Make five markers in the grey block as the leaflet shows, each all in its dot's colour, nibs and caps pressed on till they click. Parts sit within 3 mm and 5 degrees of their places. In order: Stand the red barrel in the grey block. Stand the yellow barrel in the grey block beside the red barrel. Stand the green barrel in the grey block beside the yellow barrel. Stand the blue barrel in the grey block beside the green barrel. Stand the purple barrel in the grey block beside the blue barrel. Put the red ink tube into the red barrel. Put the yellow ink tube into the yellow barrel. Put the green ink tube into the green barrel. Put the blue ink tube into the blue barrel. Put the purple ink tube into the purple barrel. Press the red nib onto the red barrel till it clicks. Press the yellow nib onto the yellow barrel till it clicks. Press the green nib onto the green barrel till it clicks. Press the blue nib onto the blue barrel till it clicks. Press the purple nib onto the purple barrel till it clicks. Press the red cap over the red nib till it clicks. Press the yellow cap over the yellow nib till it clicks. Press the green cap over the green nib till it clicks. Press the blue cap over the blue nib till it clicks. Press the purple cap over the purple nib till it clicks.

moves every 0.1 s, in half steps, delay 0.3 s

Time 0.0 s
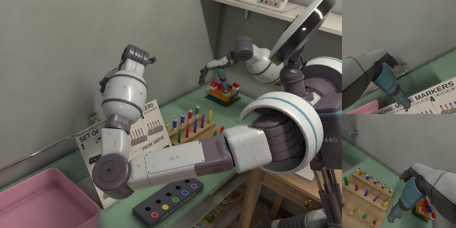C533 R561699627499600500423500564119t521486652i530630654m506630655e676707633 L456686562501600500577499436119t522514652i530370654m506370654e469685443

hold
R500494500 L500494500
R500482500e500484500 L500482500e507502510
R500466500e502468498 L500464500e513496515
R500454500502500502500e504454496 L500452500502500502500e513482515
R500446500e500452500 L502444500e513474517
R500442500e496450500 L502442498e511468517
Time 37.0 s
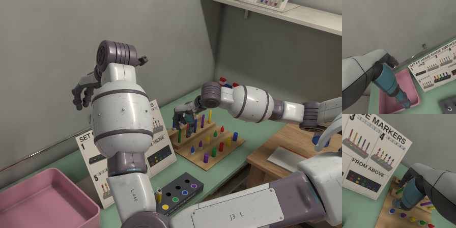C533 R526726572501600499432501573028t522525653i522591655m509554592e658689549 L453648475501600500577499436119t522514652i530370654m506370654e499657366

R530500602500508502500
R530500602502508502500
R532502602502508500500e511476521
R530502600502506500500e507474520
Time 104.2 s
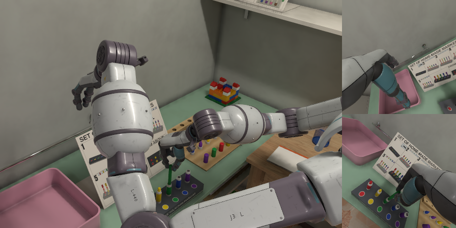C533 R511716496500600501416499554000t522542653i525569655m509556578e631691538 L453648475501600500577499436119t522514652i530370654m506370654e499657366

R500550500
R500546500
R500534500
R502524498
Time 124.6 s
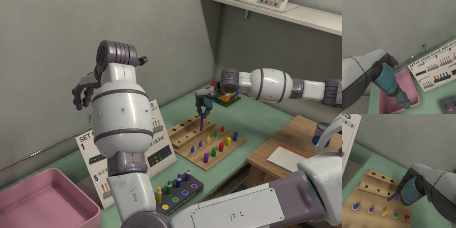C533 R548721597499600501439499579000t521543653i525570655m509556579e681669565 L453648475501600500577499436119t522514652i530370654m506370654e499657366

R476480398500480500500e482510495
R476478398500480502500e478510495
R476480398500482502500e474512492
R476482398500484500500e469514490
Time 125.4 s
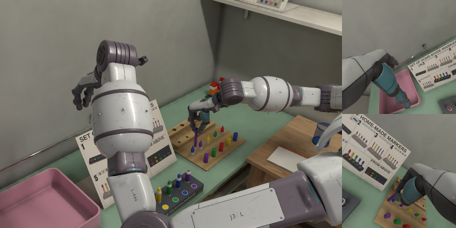C533 R538712552498600503421497561000t521543653i525570655m509556579e672674562 L453648475501600500577499436119t522514652i530370654m506370654e499657366

R478486404e445520477
R481492415
R486502439
R492508463
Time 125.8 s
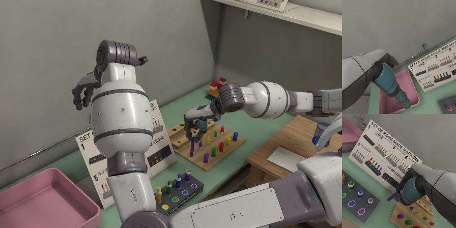C533 R532708530497600502416496554000t522543653i525570655m509556579e662678559 L453648475501600500577499436119t522514652i530370654m506370654e498657366

R497506484
hold
hold
hold
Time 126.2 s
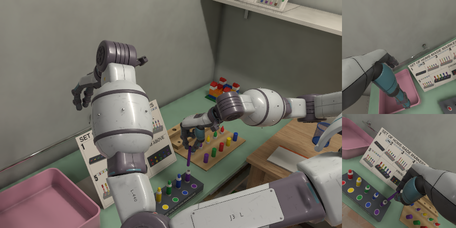C533 R529708516496600502416496554000t522543653i525570655m509556579e654683554 L453648475501600500577499436119t522514652i530370654m506370654e499657366

R500508500
R502514500500500498500
R502518500
R500516500
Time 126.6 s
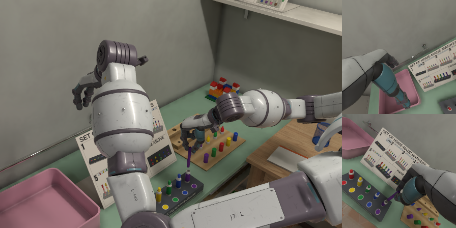C533 R529708516496600502416496554000t522543653i525570655m509556579e654683554 L453648475501600500577499436119t522514652i530370654m506370654e499657366

R500510500
R500504500
hold
hold
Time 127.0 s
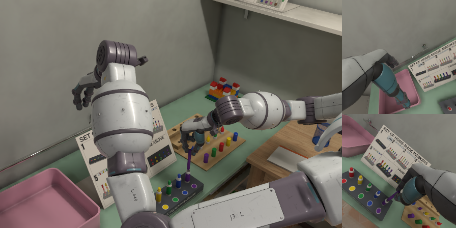C533 R529712516497600502416497554000t522543653i525570655m509556579e654684553 L453648475501600500577499436119t522514652i530370654m506370654e499657366

R502504500
R502510500
R500516500
R500522500
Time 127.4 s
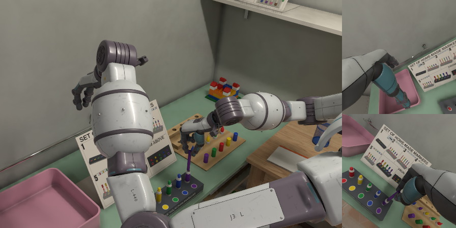C533 R529712516497600502416497554000t522543653i525570655m509556579e654684553 L453648475501600500577499436119t522514652i530370654m506370654e499657366

R500534500e508506497
R500544500e510508495
R500550500e513514491
R502552498e513516489
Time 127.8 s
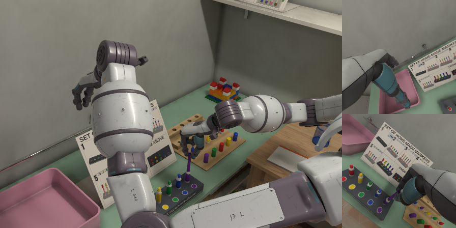C533 R530717516497600502416497554000t522543653i525570655m509556579e655685552 L453648475501600500577499436119t522514652i530370654m506370654e499657366

R502552498e513516489
R500546500e511514491
R500536500
R500524500
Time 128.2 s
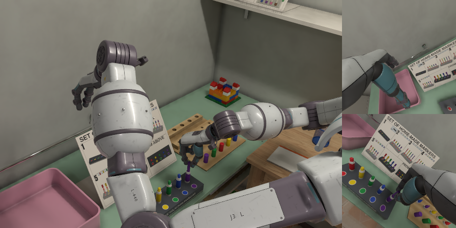C533 R530728515498600502416497554000t522543653i525570655m509556579e658688550 L453648475501600500577499436119t522514652i530370654m506370654e499657366

R500512500
hold
hold
hold
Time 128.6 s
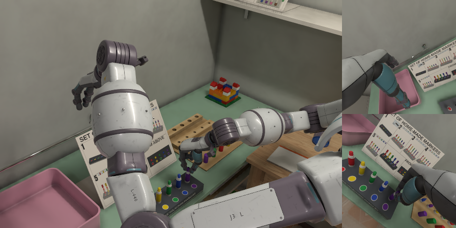C533 R530735516497600502416497554000t522543653i525570655m509556579e659691549 L453648475501600500577499436119t522514652i530370654m506370654e499657366

Rt502507498i501492497
R500504500t500502499i500497499
Rt500499500i500501500
hold
R500502500t500499500i500501500
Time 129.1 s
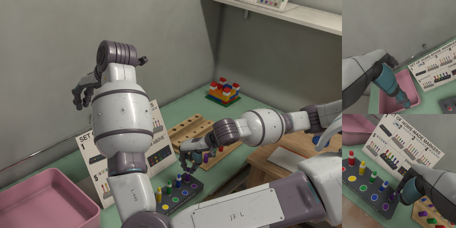C533 R530735515497600502416496554000t522543653i525570655m509556579e660691549 L453648475501600500577499436119t522514652i530370654m506370654e499657366

R500498500i500501500
R500486502t501497500i500503500
R502474504t500493500i499509499m500499503
R511468523t499491500i498511499m500500505
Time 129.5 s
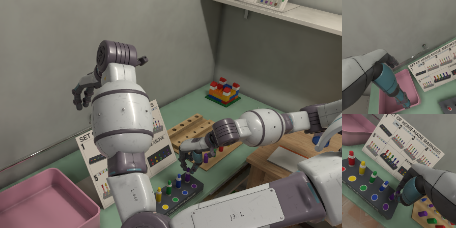C533 R530735515497600502416496554002t522541653i525572656m509556579e660691548 L453648475501600500577499436119t522514652i530370654m506370654e499657366

R521472543498502500500t499490500i498511500m500497507
R534484570498504500500i499507500m500499508e546468533
R542496589500506498500t500497500m500501505e560466534
R548504597500510498500t500501500m500501505e564468528
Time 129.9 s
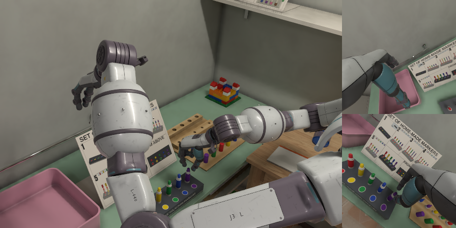C533 R530730517497600502416496554012t522535653i524579655m509555581e660689550 L453648475501600500577499436119t522514652i530370654m506370654e499657366

R548506595498512500500t500501500e565472524
R546508595498514500500m500500503e561472522
R546508597500516498500m500500502
R546506597500516498500
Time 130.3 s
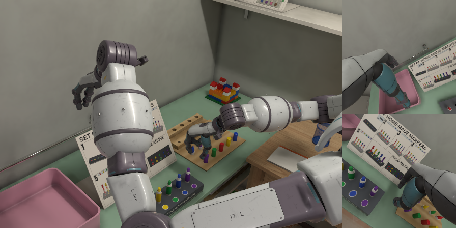C533 R539728535498600502419497558021t521529653i523586655m509554589e672682557 L453648475501600500577499436119t522514652i530370654m506370654e499657366

R546510595500516500500
R546512595500516500500e545474513
R546508595500518498500e539470513
R546508597500516498500e537472510
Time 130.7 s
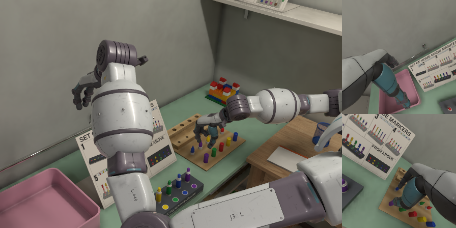C533 R549730556499600501426499567020t521530653i523586655m509554592e685677561 L453648475501600500577499436119t522514652i530370654m506370654e499657366

R546510595500514500500e536476508
R546514595500514500500e534478506
R546510595500512500500
R546510595500508500500
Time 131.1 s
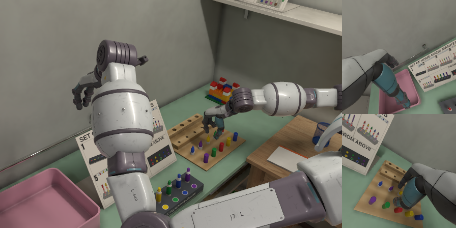C533 R560732577500600500435499576020t521530653i523586655m509554593e694670563 L453648475501600500577499436119t522514652i530370654m506370654e499657366

R548518593500506498500
R542518589
R537516577
R525522550e510490503
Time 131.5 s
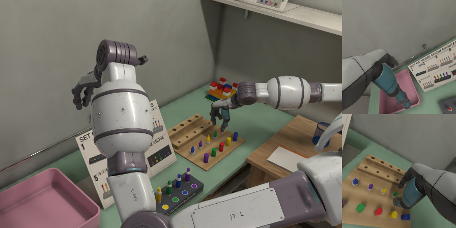C533 R570734598500600500441500581020t521530653i523586655m509554593e701666564 L453648475501600500577499436119t522514652i530370654m506370654e499657366

R512524525
R503516508
hold
hold
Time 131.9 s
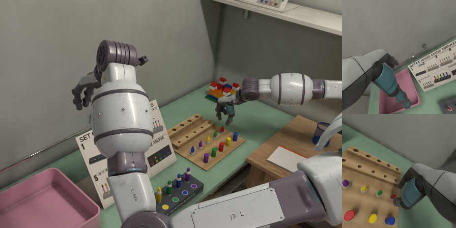C533 R578739614500600499442501582020t521530653i523586655m509554593e704663565 L453648475501600500577499436119t522514652i530370654m506370654e499657366

hold
R500508500t500502500i500499500
R500516500t500505500i500496500
R500524500t500505500
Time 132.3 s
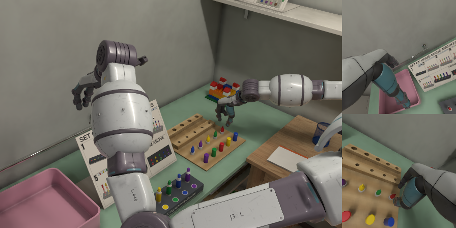C533 R578741615500600500442500582020t521530653i523586655m509554593e704663565 L453648475501600500577499436119t522514652i530370654m506370654e499657366

R500530502t500505500i500496500
R500530500t500504500i500496500
R500526500t500504500i501496500
R500518500t500504500i501495500
